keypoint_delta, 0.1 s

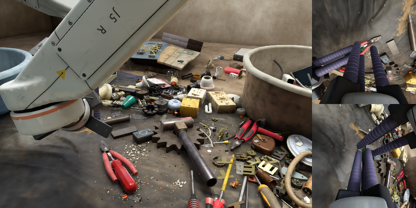R -158 264 470, -6 58 81, -4 -81 58, 10. L -161 266 499, 2 98 -17, -8 18 98, 30. Camera 388, 1 42 91, 100 -2 0

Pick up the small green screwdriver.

R500500500500492505501508494 L499485502502501510501502500
